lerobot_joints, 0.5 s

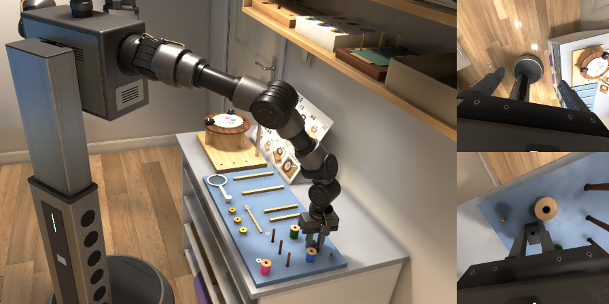R joints 53 84 -122 61 -24 23 -141, 185 -787 35, -1 0 -100, -69 72 0, 25. L joints 143 31 -117 122 -69 39 -158, 420 222 499, 0 0 -100, 42 -91 0, 110. Torso joints 844. Base. Camera -809 -1058 930, 74 45 -50, 54 -84 5
{"right_j1.pos": 52.9, "right_j2.pos": 84.4, "right_j3.pos": -121.6, "right_j4.pos": 61.4, "right_j5.pos": -23.8, "right_j6.pos": 23.0, "right_j7.pos": -140.6, "right_grip.pos": 23, "left_j1.pos": 143.3, "left_j2.pos": 31.1, "left_j3.pos": -117.0, "left_j4.pos": 121.9, "left_j5.pos": -68.7, "left_j6.pos": 39.3, "left_j7.pos": -157.6, "left_grip.pos": 100, "t1.pos": 844.2, "forward.pos": 0.0, "left.pos": 0.0, "turn_left.pos": 0.0}

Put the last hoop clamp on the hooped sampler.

{"right_j1.pos": 63.8, "right_j2.pos": 93.3, "right_j3.pos": -112.5, "right_j4.pos": 73.7, "right_j5.pos": -43.0, "right_j6.pos": 13.3, "right_j7.pos": -149.5, "right_grip.pos": 0, "left_j1.pos": 143.2, "left_j2.pos": 31.1, "left_j3.pos": -117.1, "left_j4.pos": 121.8, "left_j5.pos": -68.7, "left_j6.pos": 39.3, "left_j7.pos": -157.8, "left_grip.pos": 100, "t1.pos": 844.1, "forward.pos": 0.1, "left.pos": -0.1, "turn_left.pos": 0.0}
